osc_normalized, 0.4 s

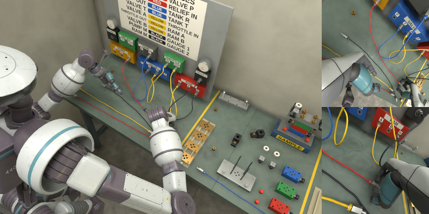R 598 -256 803, -16 4 -99, 96 -21 -17, 7, tips 24 38 134, 27 77 135, 8 54 93. L 575 42 967, -15 -90 -40, -39 -32 86, 16, tips 21 -33 154, 23 -83 154, 9 -54 93. Base. Camera -68 -651 2067, 50 32 -80, 56 -83 2

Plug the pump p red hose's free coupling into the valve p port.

[0.000, 0.000, 0.000, 0.000, 0.000, 0.000, 1.00, 0.001, 0.030, 0.001, 0.006, -0.036, 0.001, 0.000, 0.000, 0.000, 0.000, 0.000, 0.000, 0.000, 0.000, 0.000, 0.74, 0.000, 0.000, 0.000, 0.000, 0.000, 0.000, 0.000, 0.000, 0.000, 0.000, 0.000, 0.000]
